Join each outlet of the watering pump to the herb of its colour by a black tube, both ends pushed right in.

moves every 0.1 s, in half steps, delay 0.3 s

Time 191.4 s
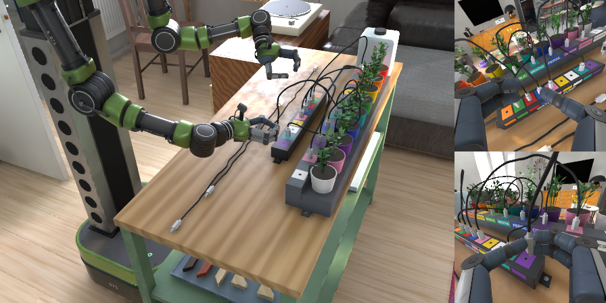C538 R530686510599510503503496400007t500488629i512512631m488512631e398647512 L546672575564541435423536448027t500522630i512478631m488478631e439650616

R516524504 L492502527507500505500
R508516501499500496500
R503508499
hold
hold
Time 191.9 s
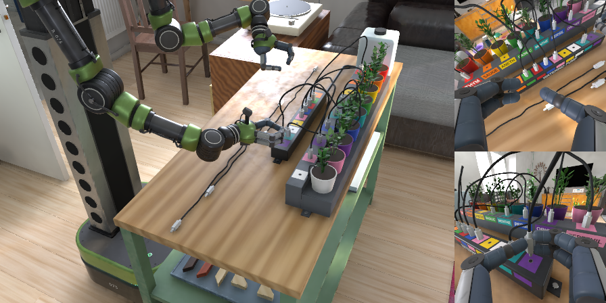C538 R534691512600505502503495400007t500488629i512512631m488512631e405645511 L543675589559554440420535452027t500522630i512478631m488478631e440650617

hold
hold
hold
L497498497
R498498499501500498500
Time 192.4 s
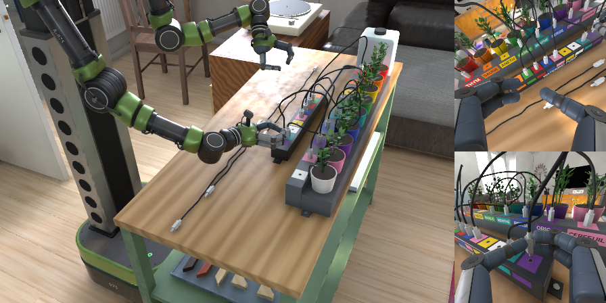C538 R534691512600505503503495400007t500488629i512512631m488512631e406645511 L543675589559554440420535452027t500522630i512478631m488478631e440650617

L497498497
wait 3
R496504501
R495510502
R495514502
R497514501
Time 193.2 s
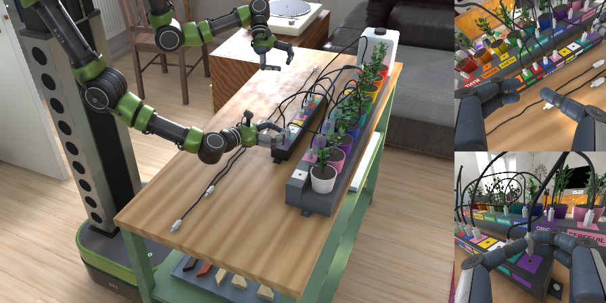C538 R534691512600504503503496400007t500488629i512512631m488512631e406645510 L543675589559554440420535452027t500522630i512478631m488478631e440650617

R497514501
R498512499
R498512499
R496510499
R496510501m500494496
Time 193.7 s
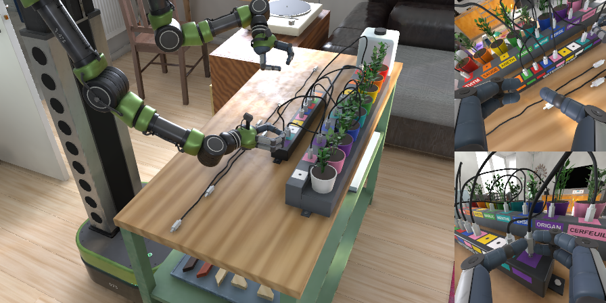C538 R534694512600504503503496400007t500488629i512512631m488512631e408644510 L543675589559554440420535452027t500522630i512478631m488478631e440650617

Rt500506497i500492495m500493496
Rt500507497i500491495
Rm500493495
R496506499
hold
